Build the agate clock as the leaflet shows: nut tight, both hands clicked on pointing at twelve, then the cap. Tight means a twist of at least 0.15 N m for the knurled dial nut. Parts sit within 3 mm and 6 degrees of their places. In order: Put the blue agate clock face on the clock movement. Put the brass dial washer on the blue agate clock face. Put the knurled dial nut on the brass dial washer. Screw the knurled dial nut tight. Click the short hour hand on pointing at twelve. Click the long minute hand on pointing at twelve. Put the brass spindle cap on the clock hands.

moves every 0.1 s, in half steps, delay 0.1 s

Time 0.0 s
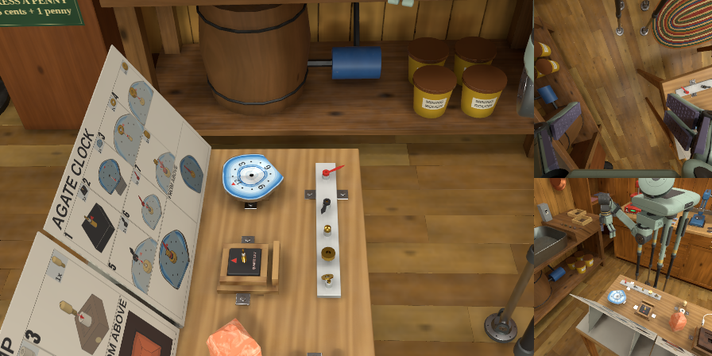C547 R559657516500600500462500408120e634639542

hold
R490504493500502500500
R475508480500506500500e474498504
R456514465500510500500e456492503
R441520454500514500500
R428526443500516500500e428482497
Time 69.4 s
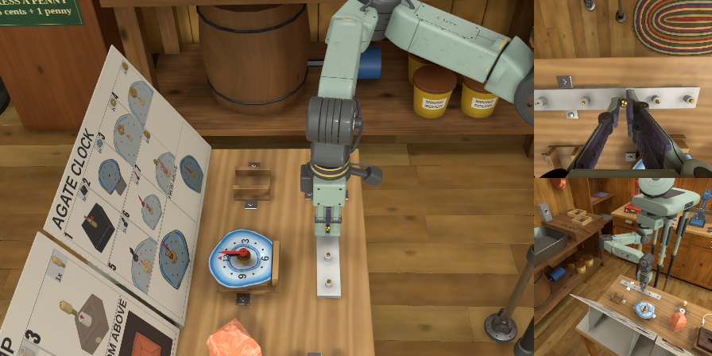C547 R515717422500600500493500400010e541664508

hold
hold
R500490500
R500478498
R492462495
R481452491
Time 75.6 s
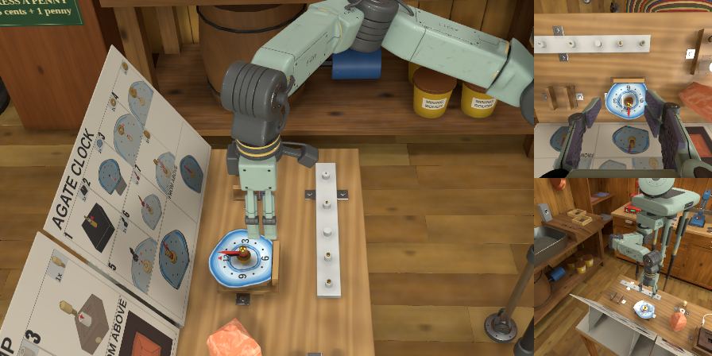C547 R489690408500600500493500400071e534651483

hold
hold
hold
hold
hold
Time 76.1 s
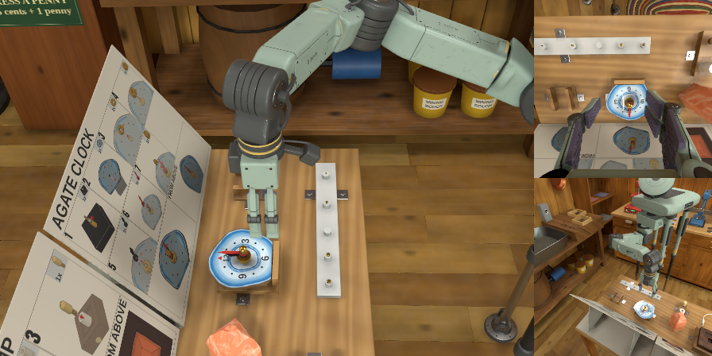C547 R489690409500600500493500400070e534651484

hold
hold
hold
hold
hold
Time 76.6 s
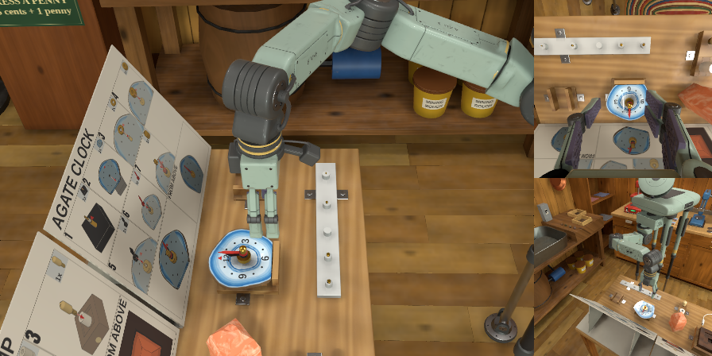C547 R489690409500600500493500400070e534651483

done
